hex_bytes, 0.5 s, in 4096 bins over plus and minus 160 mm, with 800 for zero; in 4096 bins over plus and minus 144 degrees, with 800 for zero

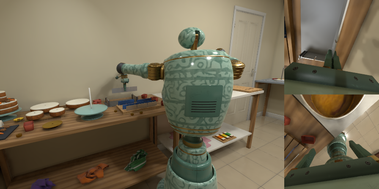R 342 192 1129, 0 100 0, 100 0 -9, 110. L -187 255 1366, 0 100 0, -42 0 91, 3. Base. Camera 1222, -1 22 97, 100 3 0

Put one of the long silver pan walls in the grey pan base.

800800800800800800000A9A7F48AF800800800FFF800800800
